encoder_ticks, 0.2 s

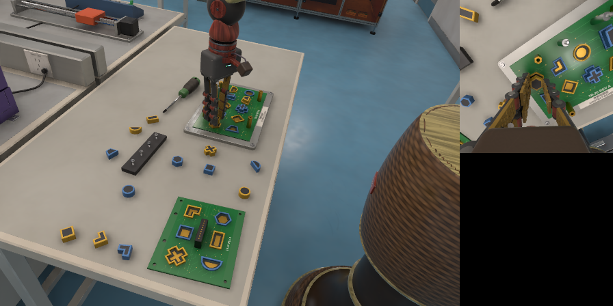R joints -1 30 33 83 0 34 20, 633 7 51, 0 0 -100, -34 -94 0, 23. Torso joints 261. Camera 335 660 531, 27 -71 -65, -90 -43 11
2041,2389,2425,2987,2047,2437,2278,23,261

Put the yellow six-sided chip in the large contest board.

2041,2399,2427,2982,2048,2430,2278,13,261
